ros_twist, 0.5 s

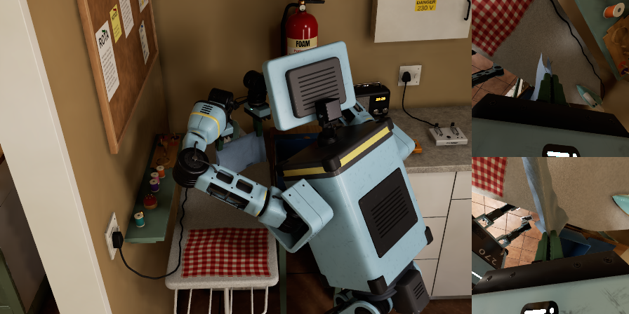R 447 -17 1163, 0 0 -100, 97 -25 0, 3. L 489 148 1163, 20 -5 -98, 95 -25 20, 4. Base. Camera -710 1205 2095, 62 -59 -52, -71 -70 -6

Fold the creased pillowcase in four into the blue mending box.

right_twist: {linear: {x: 0.000, y: 0.000, z: 0.000}, angular: {x: 0.00, y: 0.00, z: 0.00}}
right_gripper: {position: 0.005}
left_twist: {linear: {x: 0.000, y: 0.000, z: 0.000}, angular: {x: 0.00, y: 0.00, z: 0.00}}
left_gripper: {position: 0.000}
cmd_vel: {linear: {x: -0.068, y: -0.040}, angular: {z: -0.444}}
